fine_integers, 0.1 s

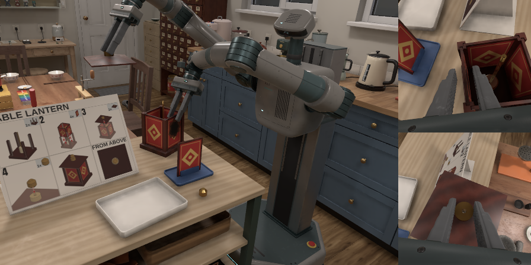R 766 -246 422, 57 9 -82, 15 -99 0, 32. L 542 -162 153, 58 24 -78, 38 -92 0, 30. Base. Camera 1144 849 626, -53 -74 -42, -82 57 4
76642,-24615,42160,-29448,-2161,-9303,3248,54159,-16215,15293,-27911,-5509,-9854,2995,0,0,0

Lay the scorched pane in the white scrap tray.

76624,-24600,42222,-29445,-2162,-9311,2246,54177,-16204,14900,-27923,-5522,-9866,2995,-2,-1,-2
